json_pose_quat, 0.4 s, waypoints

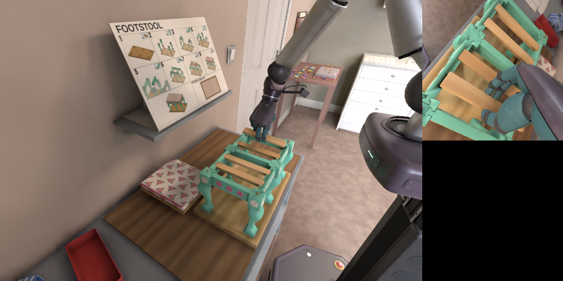R 429 -101 236, -1 -28 -96, 22 94 -28, 22, tips 15 29 124, 24 66 125, 6 66 125, -10 43 56, -22 42 51. Base. Camera 375 610 659, 30 -78 -55, -93 -36 1
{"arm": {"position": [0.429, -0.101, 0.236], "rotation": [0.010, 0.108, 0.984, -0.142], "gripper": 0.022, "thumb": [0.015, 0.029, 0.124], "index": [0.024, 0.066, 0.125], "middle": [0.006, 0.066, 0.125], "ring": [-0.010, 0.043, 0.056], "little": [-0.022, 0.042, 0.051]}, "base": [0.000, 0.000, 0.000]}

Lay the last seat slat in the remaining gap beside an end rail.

{"arm": {"position": [0.431, -0.104, 0.230], "rotation": [0.010, 0.108, 0.984, -0.141], "gripper": 0.007, "thumb": [0.016, 0.036, 0.122], "index": [0.023, 0.062, 0.124], "middle": [0.006, 0.063, 0.124], "little": [-0.021, 0.041, 0.051]}}
